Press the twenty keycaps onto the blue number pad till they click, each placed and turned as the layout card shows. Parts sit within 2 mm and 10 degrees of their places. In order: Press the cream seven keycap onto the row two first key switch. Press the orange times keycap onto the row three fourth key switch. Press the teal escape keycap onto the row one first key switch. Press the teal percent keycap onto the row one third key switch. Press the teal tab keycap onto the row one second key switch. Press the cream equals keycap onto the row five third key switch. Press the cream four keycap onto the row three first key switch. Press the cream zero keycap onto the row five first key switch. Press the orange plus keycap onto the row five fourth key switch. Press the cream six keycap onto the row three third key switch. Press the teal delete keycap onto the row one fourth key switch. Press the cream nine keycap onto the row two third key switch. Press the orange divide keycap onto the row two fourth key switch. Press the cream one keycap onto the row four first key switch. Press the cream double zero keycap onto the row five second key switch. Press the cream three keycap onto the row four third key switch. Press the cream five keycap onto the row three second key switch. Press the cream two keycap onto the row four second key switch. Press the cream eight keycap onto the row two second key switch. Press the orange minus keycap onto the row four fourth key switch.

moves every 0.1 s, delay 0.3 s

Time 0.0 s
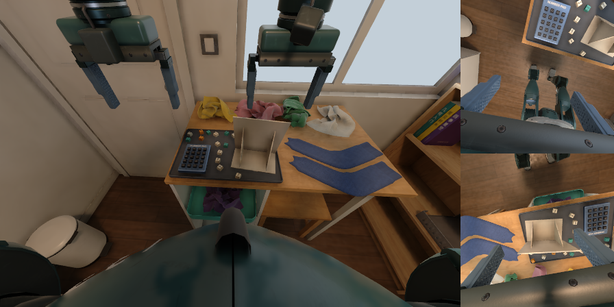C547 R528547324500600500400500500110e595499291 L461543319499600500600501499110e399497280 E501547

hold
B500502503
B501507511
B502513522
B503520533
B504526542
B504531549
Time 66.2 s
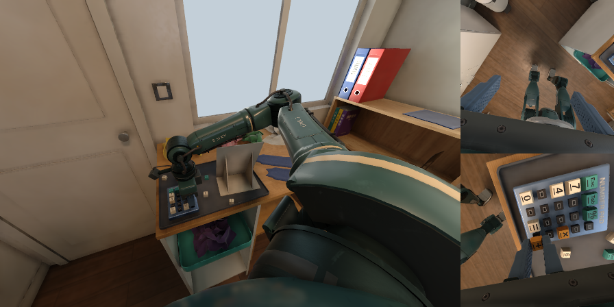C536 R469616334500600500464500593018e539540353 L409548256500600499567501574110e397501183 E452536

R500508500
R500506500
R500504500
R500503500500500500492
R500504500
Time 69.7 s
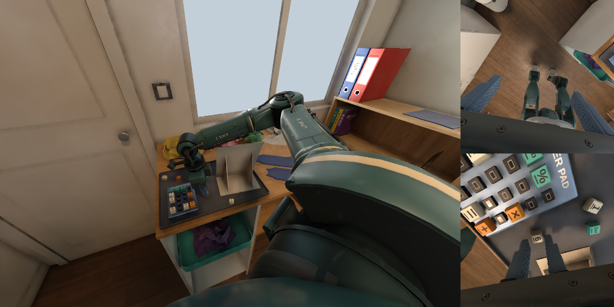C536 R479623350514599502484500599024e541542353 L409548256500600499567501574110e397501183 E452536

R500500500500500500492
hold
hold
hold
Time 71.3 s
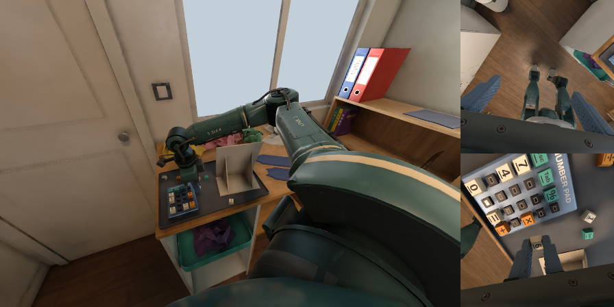C536 R468613346514599504473500596018e531538353 L409548256500600499567501574110e397501183 E452536

R498502500
hold
hold
hold
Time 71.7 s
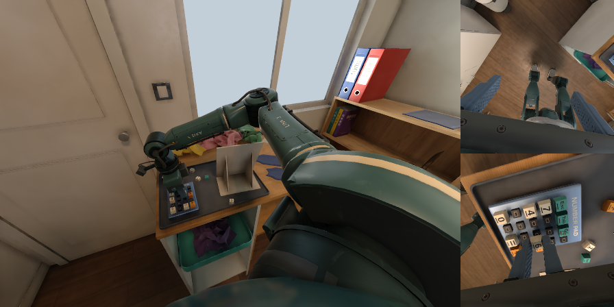C536 R461615342514599505464500593018e524538352 L409547256500600499567501574110e398501183 E452536

R500504499
R501507499500500501500
R501508500
R500506501
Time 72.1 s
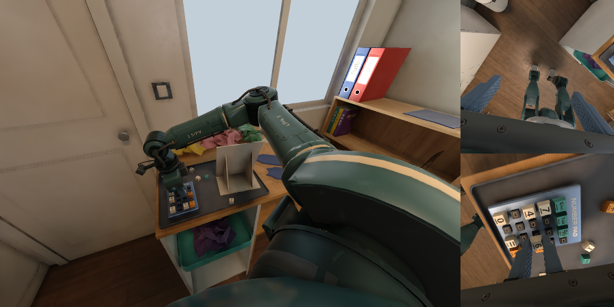C536 R460616342514599505464500593018e524538352 L409547256500600499567501574110e398501183 E452536

R500504500
R500504500500500500492
R500504500
R500505500
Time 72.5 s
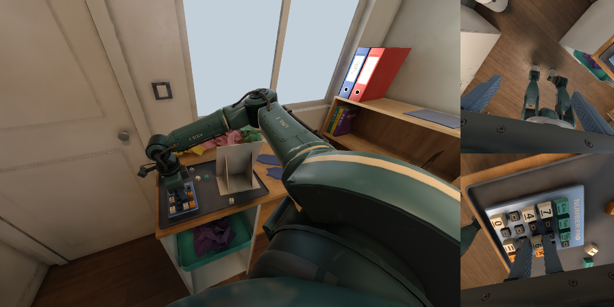C536 R461618342513599505464500593018e524539352 L409547256500600499567501574110e398501183 E452536

R500505500
R500505500
R500505500500500500504
hold
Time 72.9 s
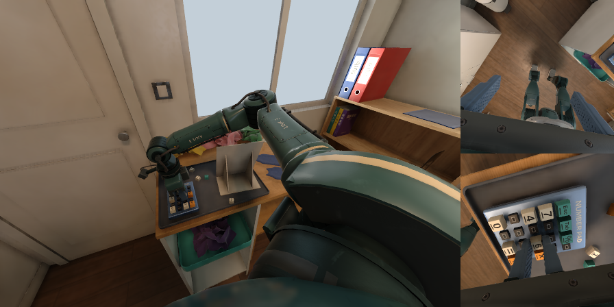C536 R460619343513599505464500593017e524540352 L409547256500600499567501574110e398501183 E452536

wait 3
R500503500
R500501500500499500514
R500501500500499500512
R500500500500500500500
hold
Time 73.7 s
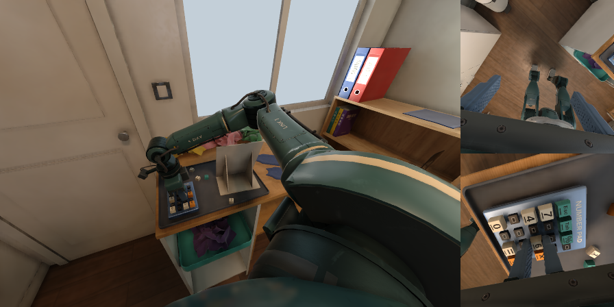C536 R460619343513599505464500593018e523540352 L409547256500600499567501574110e397501183 E452536

R501498500
R502489503
R504479508500501501500
R513480525499505503500
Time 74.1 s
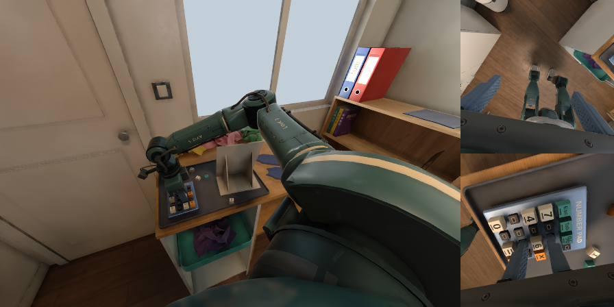C536 R461619342513599505464500593030e524540352 L409547256500600499567501574110e398501183 E452536

R522488543498508505500
R528496553498510507500
R528501553498510507500e538502500
R523507543499508505500
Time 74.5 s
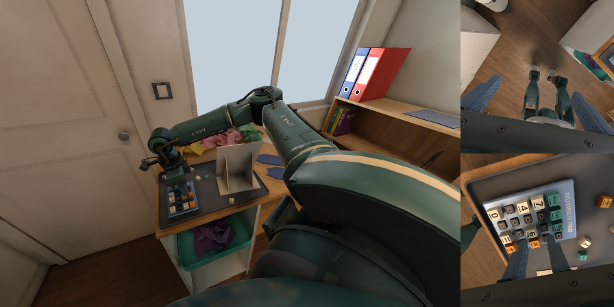C536 R464612350510599504468500595030e534538353 L409547256500600499567501574110e398501183 E452536

R517511531499506504500
R510510518
R504505508
hold
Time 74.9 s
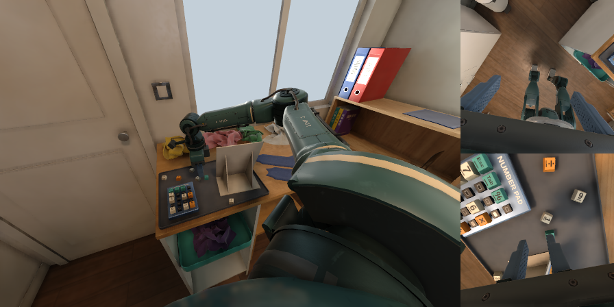C536 R475615371501600500482500598030e545540353 L409547256500600499567501574110e397501183 E452536

hold
hold
hold
R499510500500500501494
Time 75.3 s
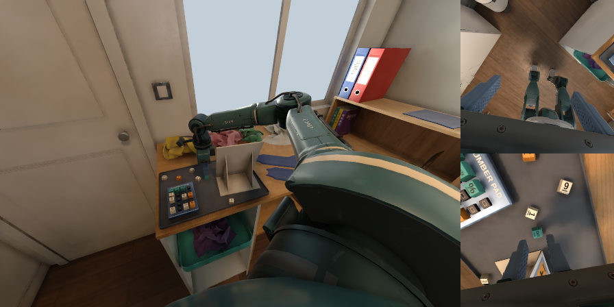C536 R477616373500600500482500598030e546541353 L409547256500600499567501574110e398501183 E452536

R499520500
R500523500
R500519500
R500511500
R500505500
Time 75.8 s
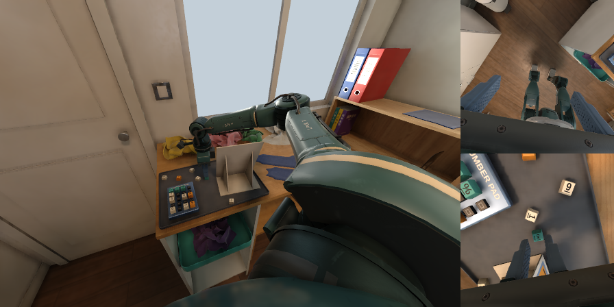C536 R476621373500600500482500598024e545544353 L409547256500600499567501574110e397501183 E452536

hold
hold
R500500500500500500492
hold
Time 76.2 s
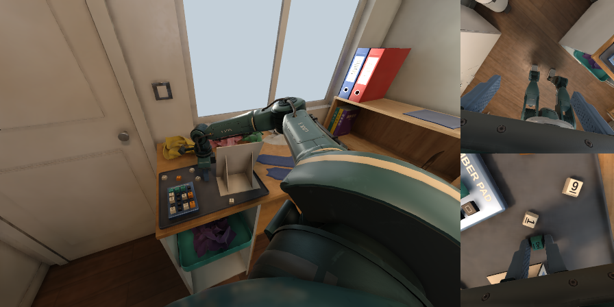C536 R476626373499600500482500598024e544545353 L409547256500600499567501574110e397501183 E452536

hold
hold
hold
R500499500500500500497
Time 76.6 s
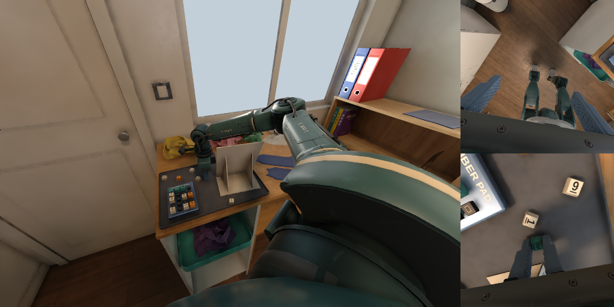C536 R476626373499600500482500598018e544545353 L409547256500600499567501574110e397501183 E452536

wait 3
R500489500
R499477499
R491469490500497500500
R483470478500494500500
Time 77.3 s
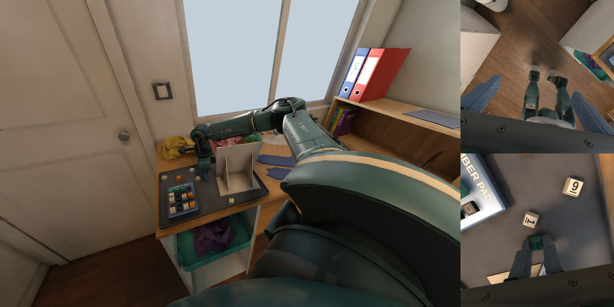C536 R476625373500600500482500598018e545544353 L409547256500600499567501574110e397501183 E452536

R474481468500490499500
R470495463500489499500e474494501
R474506468500490500500e476497500
R482509478500493501500
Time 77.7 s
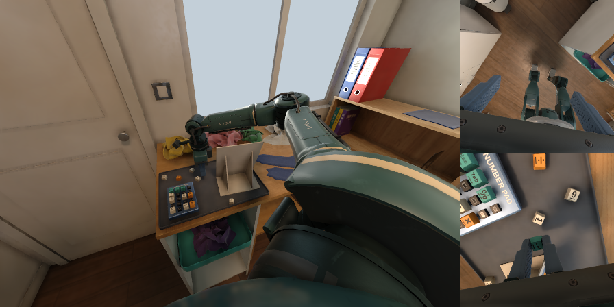C536 R471613367499600500477500597018e542540353 L409547256500600499567501574110e397501183 E452536

R491507489
R496502496500499500500
R499501499
hold
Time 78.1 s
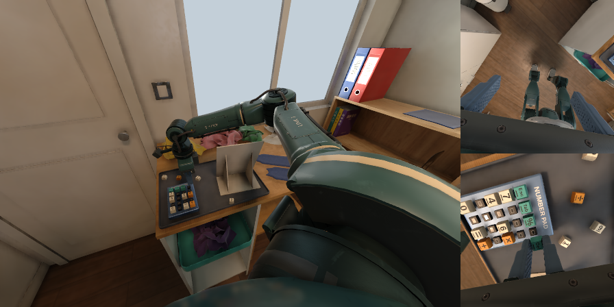C536 R462614355500600500464500593018e535539353 L409547256500600499567501574110e398501183 E452536

hold
R500504500
R500507500
R500508500
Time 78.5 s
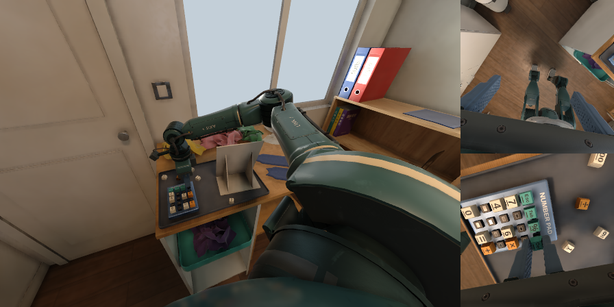C536 R461615355500600500464500593018e534539353 L409547256500600499567501574110e398501183 E452536

R500506500
R500504500
R500503500500500501492
R500504501
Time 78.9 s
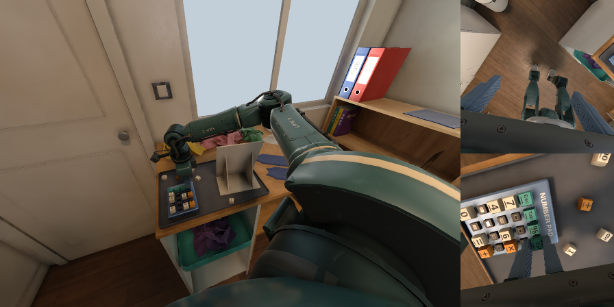C536 R461618355500600500464500593018e534541353 L409547256500600499567501574110e398501183 E452536

R500505501
R500505500
R500505500
hold
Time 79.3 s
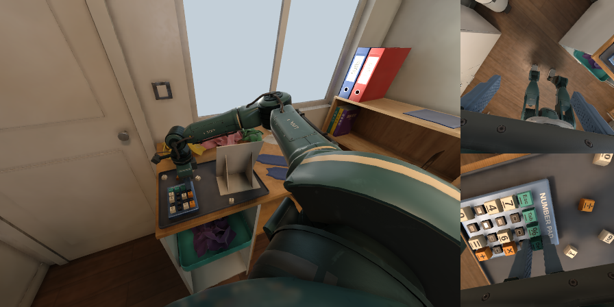C536 R461619355499600500464500593018e534541353 L409547256500600499567501574110e398501183 E452536

hold
hold
R500502500
R500501500500500500515
R500501500500500500512
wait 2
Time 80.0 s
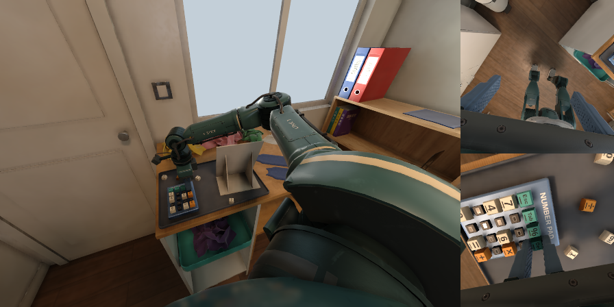C536 R461619355499600500464500593023e534542353 L409547256500600499567501574110e398501183 E452536

R500499500
R500489501500501500500
R499479507500505500500
R497480524500516500500
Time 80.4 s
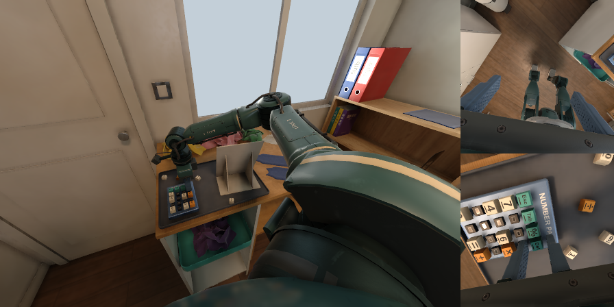C536 R461619355499600500464500593030e534542353 L409547256500600499567501574110e398501183 E452536

R495487543500528500500
R493495554500535500500
R493500555500536499500
R495506544500529500500
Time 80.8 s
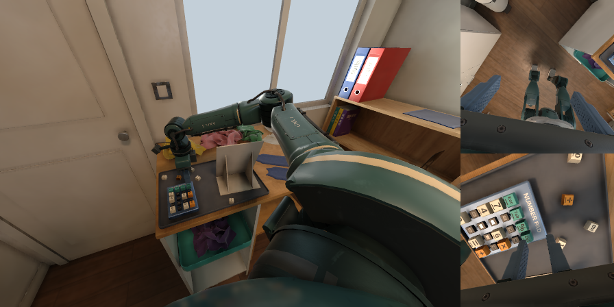C536 R460612365499600500486500599030e533540353 L409547256500600499567501574110e398501183 E452536

R497511530501520500500
R498510517501510500500
R499505507501504500500
hold
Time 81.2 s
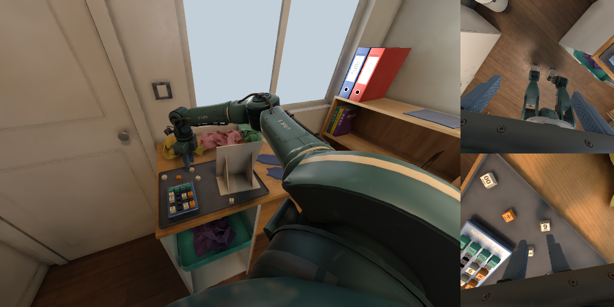C536 R458614383500600499528501596030e525543352 L409547256500600499567501574110e398501183 E452536

hold
hold
hold
R500511500500500500494
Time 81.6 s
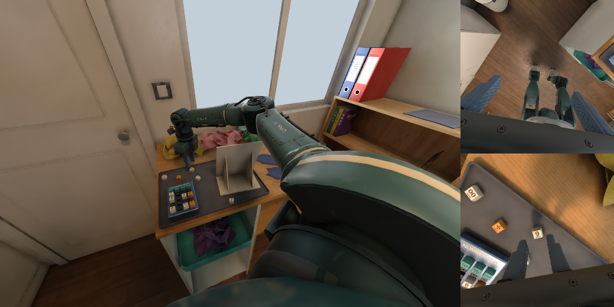C536 R458615385500600500532500595030e523544352 L409547256500600499567501574110e398501183 E452536

R500521500
R500524500e493507499
R500518501e494505499
R499511500
hold
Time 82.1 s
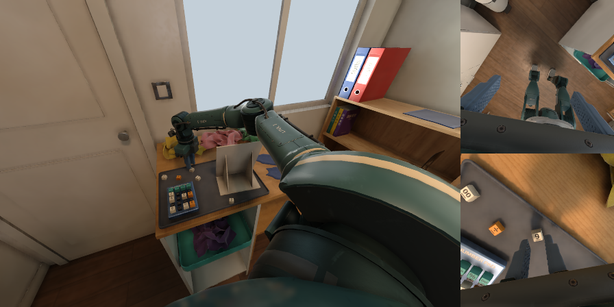C536 R458621385500600500532500595024e522546352 L409547256500600499567501574110e398501183 E452536

R500501500
R501500500500500500492
hold
hold
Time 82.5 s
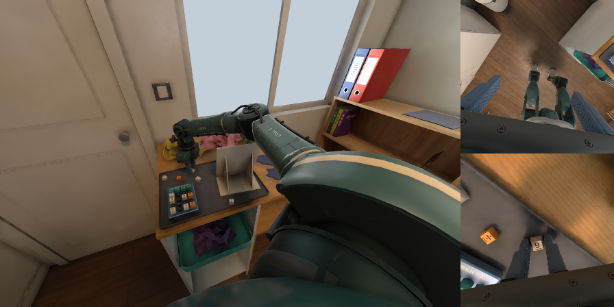C536 R457626385500600500532500595024e521548351 L409548256500600499567501574110e397501183 E452536

hold
hold
R500500500500500500497
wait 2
R500488500
R500476497500502500500
R499468485500510500500
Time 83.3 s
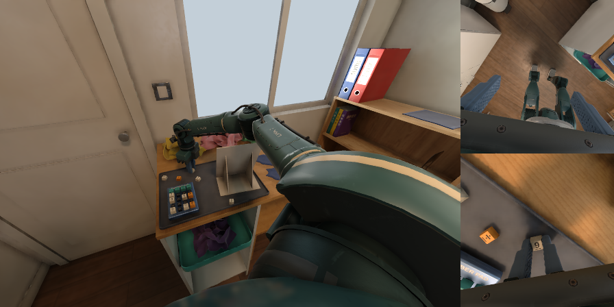C536 R458626385500600500532500595018e521548351 L409548256500600499567501574110e397501183 E452536

R500470470500520500500
R501480455500530500500
R502493446500537500500
R501500443500539500500
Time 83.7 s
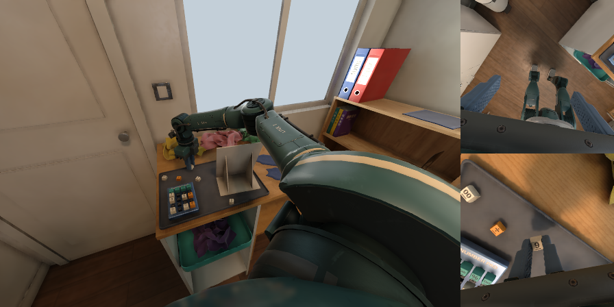C536 R457615379500600500545500589018e526542352 L409548256500600499567501574110e397501183 E452536

R500502446499537500500
R500506457499529500500
R501510471499520500500e497497499
R501509485499511500500e497500500
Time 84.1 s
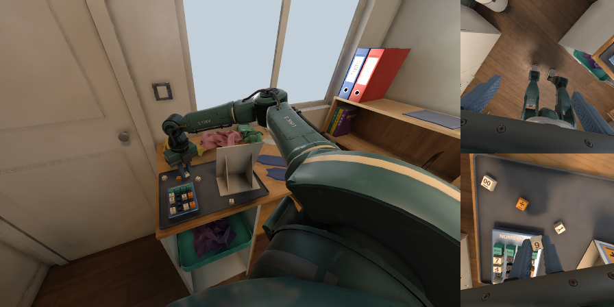C536 R458613358500600501581500559018e531538353 L409548256500600499567501574110e397501183 E452536

R500504494e498501500
R500501499500501500500
hold
hold
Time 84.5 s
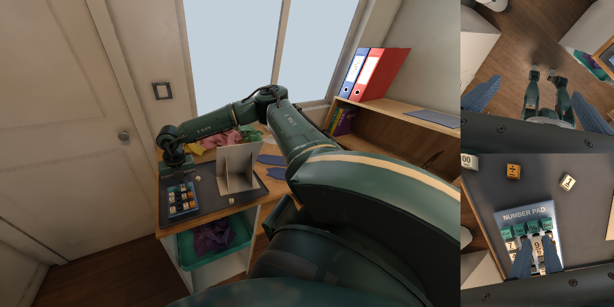C536 R459616348500600500593500536018e530538353 L409548256500600499567501574110e397502183 E452536

R500500500
R500501500
R500504500
R500507500
R500507500
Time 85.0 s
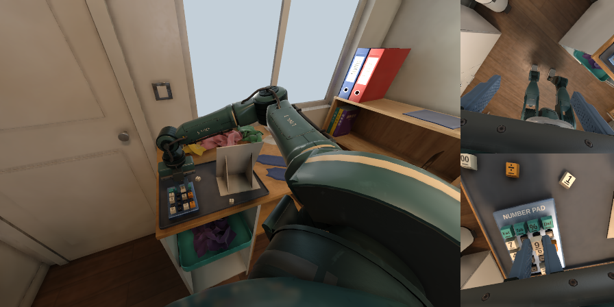C536 R459616348500600500593500536018e530538353 L409548256500600499567501574110e397501183 E452536

R499505500
R499504500
R500504500499500500493
R500504500
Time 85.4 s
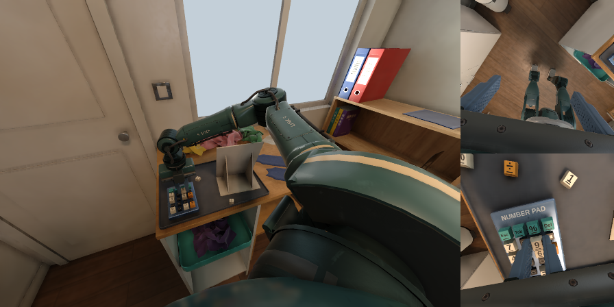C536 R459618348500600500593500536018e530539353 L409548256500600499567501574110e397501183 E452536

R500505500
R500505500
R500505500
hold
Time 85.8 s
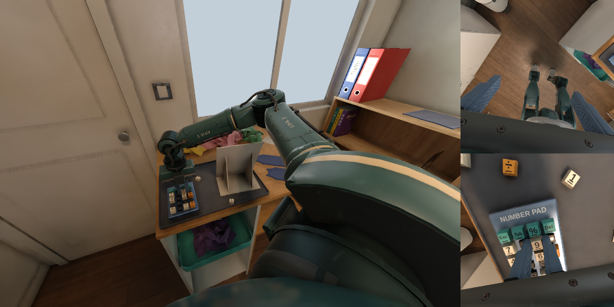C536 R458620348500600499593500536017e529540353 L409548256500600499567501574110e397501183 E452536

hold
R500503500
R500501500500499500515
R500500500500500500513
R499500500500500501500
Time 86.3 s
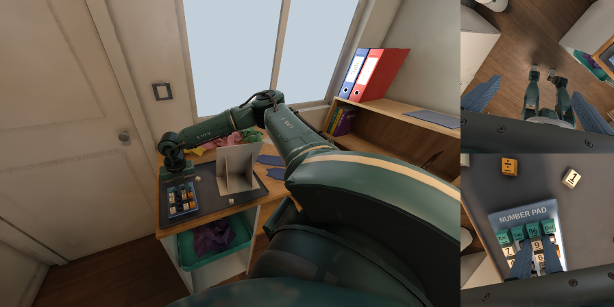C536 R458620348500600499593500536017e529540353 L409548256500600499567501574110e397501183 E452536

hold
R500498500
R500490501
R497481505500502500500
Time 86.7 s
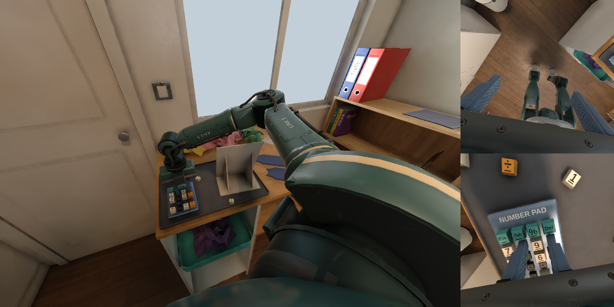C536 R458620348500600500593501536030e530540353 L409548256500600499567501574110e397501183 E452536

R489481520500509500500
R482486536500515499500
R477494544500519499500
R477501545500519500500
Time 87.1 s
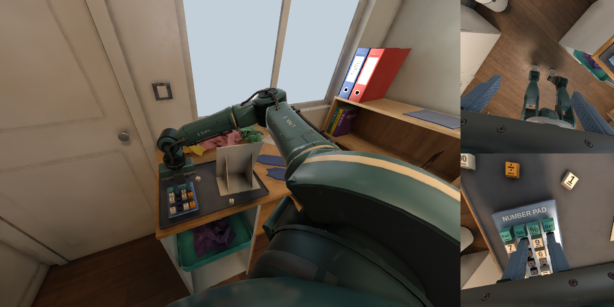C536 R456614351499600500595501531030e529538353 L409548256500600499567501574110e397501183 E452536

R482508535501515500500
R488511524501510500500
R494509512501505500500
R498504505
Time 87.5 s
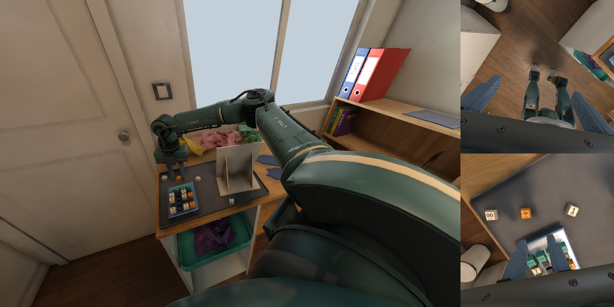C536 R448613367500600499600500508030e518541351 L409548256500600499567501574110e398501183 E452536

hold
hold
hold
R500511500500501501494
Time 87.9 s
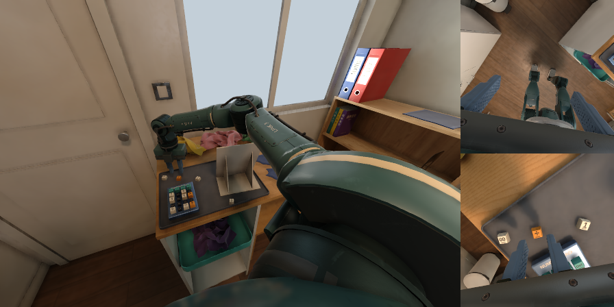C536 R446616372500600500600500502030e515543350 L409548256500600499567501574110e397501183 E452536

R500520500
R500523500
R499518500
R499511500
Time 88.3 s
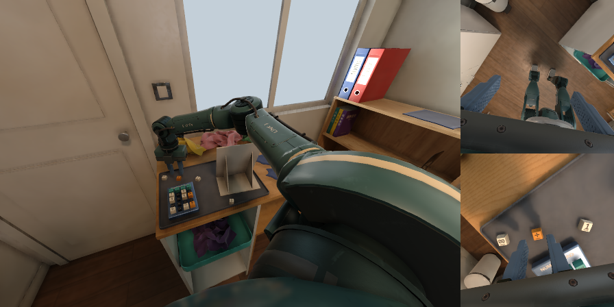C536 R446620372500600500600500501024e515545350 L409548256500600499567501574110e397501183 E452536

R500505500
hold
hold
R500500500500500500491
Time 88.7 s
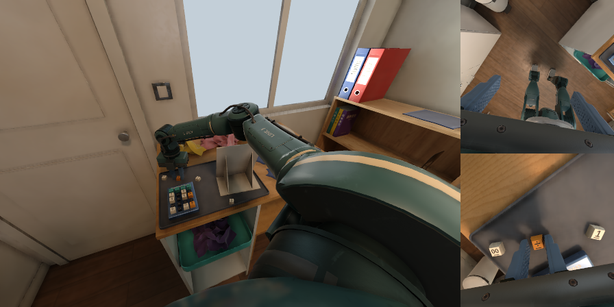C536 R446626372500600500600500501024e514547349 L409548256500600499567501574110e397501183 E452536

hold
hold
hold
hold
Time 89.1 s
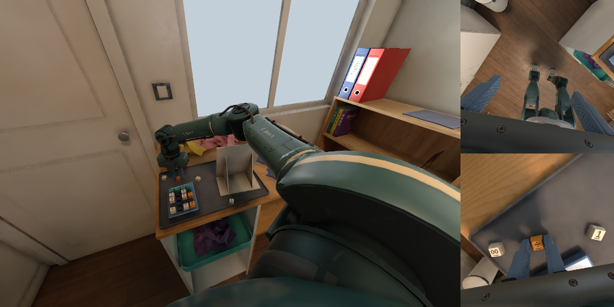C536 R446626372500600500600500501018e514548349 L409548256500600499567501574110e397501183 E452536

hold
R500486500
R502473497500498500500
R512468486500493500500e520476505
R522472472500487499500e531476506
R531483461500483499500
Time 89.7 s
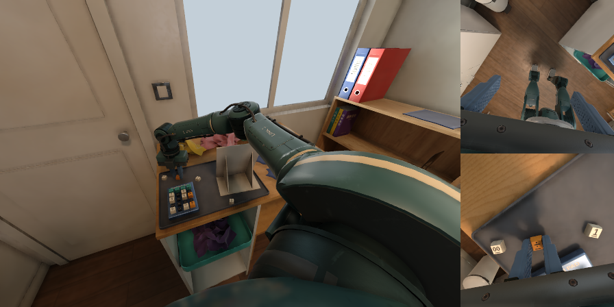C536 R446620372499600500600501502018e515545350 L409548256500600499567501574110e397501183 E452536

R534495457500481500500
R530506463499483500500
R521510473499487499500
R511509485499493499500
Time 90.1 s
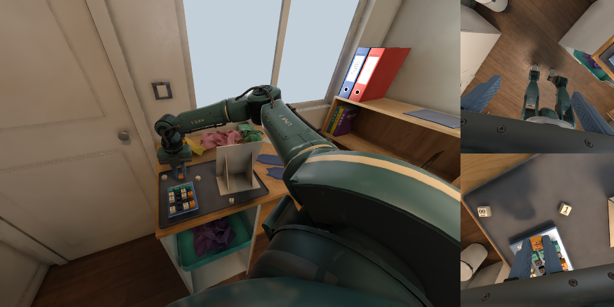C536 R457612357499600501597500524018e530537353 L409547256500600499567501574110e398501183 E452536

R504504494
hold
hold
hold
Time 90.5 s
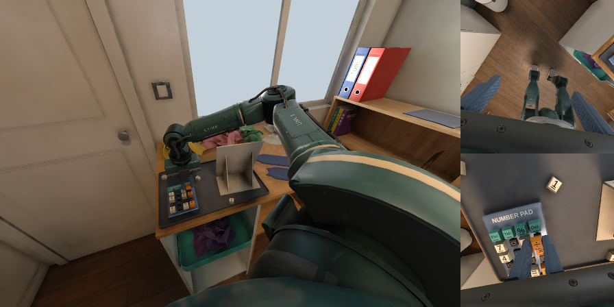C536 R463615350500600500593500536018e535537353 L409547256500600499567501574110e398501183 E452536

R500503500
R501505500500499500500
R501505500
R500504500
R500504500
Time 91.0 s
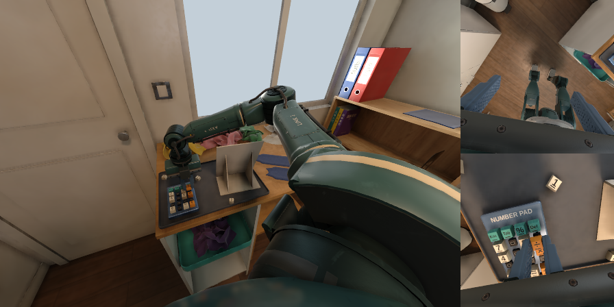C536 R464616350500600500593500537018e535538353 L409547256500600499567501574110e398501183 E452536

R500503500
hold
hold
R500501500500500500503
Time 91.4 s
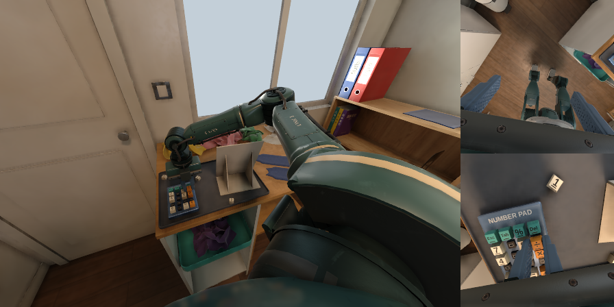C536 R463617350500600500593500537018e535538353 L409547256500600499567501574110e398501183 E452536

hold
R500500499
R500497499
R500496500
hold
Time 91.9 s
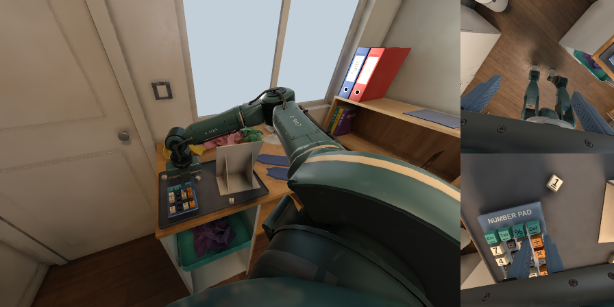C536 R464617349500600500593500537021e535538353 L409547256500600499567501574110e398501183 E452536

hold
hold
R499500500499500500479
R499500500499499500500
hold
